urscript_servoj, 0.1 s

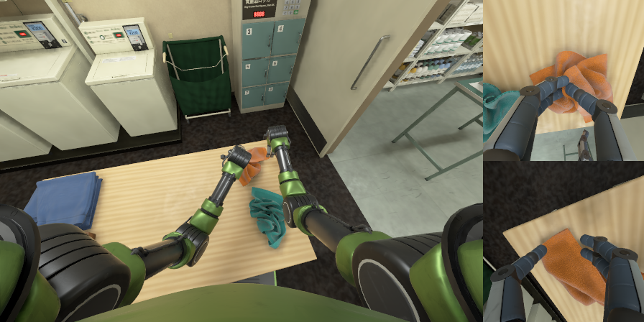R joints -7 25 71 -7 -55 -169, 693 -159 870, 2 0 -100, -100 4 -2, 51, tips 0 -34 145, 12 34 147, -12 34 147. L joints -28 11 95 -24 -66 -148, 571 15 896, 9 1 -100, 100 4 9, 0, tips 0 10 145, 12 0 146, -12 -5 147. Torso joints 679. Base. Head 0 57. Camera 109 4 1671, 54 0 -84, 0 -100 0
servoj([-0.1156, 0.4347, 1.2395, -0.1200, -0.9639, -2.9530]) # right
rq_move(152) # right
set_thumb([0.000, -0.034, 0.145]) # right
set_index([0.012, 0.034, 0.147]) # right
set_middle([-0.012, 0.034, 0.147]) # right
servoj([-0.4963, 0.1910, 1.6499, -0.4135, -1.1582, -2.5755]) # left
rq_move(255) # left
set_thumb([0.000, 0.010, 0.145]) # left
set_index([0.012, 0.000, 0.146]) # left
set_middle([-0.012, -0.005, 0.147]) # left
set_torso([0.679])
set_base([0.000, 0.000, 0.0000])
set_head([-0.0017, 0.9986])

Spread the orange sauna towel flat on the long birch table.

servoj([-0.1311, 0.4110, 1.2321, -0.1339, -0.9223, -2.9347]) # right
rq_move(149) # right
set_thumb([0.000, -0.035, 0.145]) # right
set_thumb([0.000, -0.012, 0.133]) # left
set_index([0.012, 0.017, 0.137]) # left
set_middle([-0.012, 0.013, 0.137]) # left
set_base([0.000, 0.000, -0.0002])
